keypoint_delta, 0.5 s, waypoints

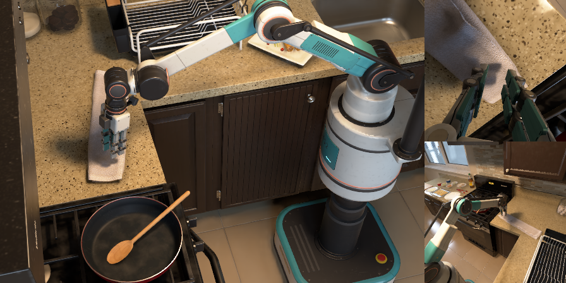R -301 1448 1279, -14 99 -9, 65 2 -76, 30. Camera 2446, 0 74 67, 100 -1 0

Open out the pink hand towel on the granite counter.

R505514443500500489507498496
